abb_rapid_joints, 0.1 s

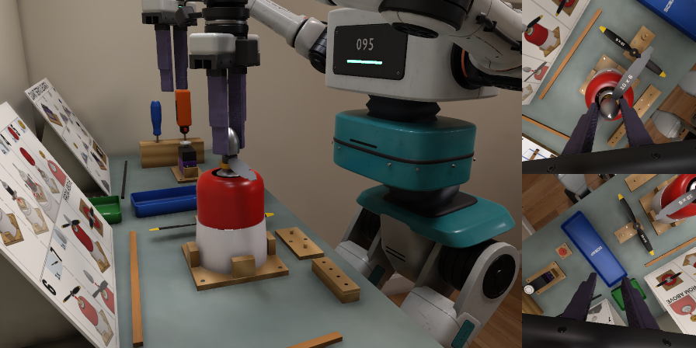R joints 131 43 -112 94 119 -96 96, 450 -235 279, 0 0 -100, 76 65 0, 44. L joints 103 18 -85 89 103 -99 -163, 451 45 208, 0 0 -100, -82 -57 0, 39. Torso joints 279. Base. Camera 723 672 360, -45 -85 -28, -89 46 0
T_ROB_R: MoveAbsJ [131.2,43.4,-111.5,94.3,119.4,-96.1,96.4], vmax, fine, tool0;
T_ROB_R: g_MoveTo 43.7;
T_ROB_L: MoveAbsJ [103.4,18.3,-85.2,88.9,102.7,-99.2,-162.8], vmax, fine, tool0;
T_ROB_L: g_MoveTo 38.9;
Set_torso [279.4];
Set_base [0.0,0.0,0.0];

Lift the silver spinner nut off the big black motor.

T_ROB_R: MoveAbsJ [131.1,43.4,-111.6,94.4,119.4,-96.0,96.5], vmax, fine, tool0;
T_ROB_L: MoveAbsJ [103.5,18.3,-85.5,89.0,102.8,-99.0,-163.3], vmax, fine, tool0;
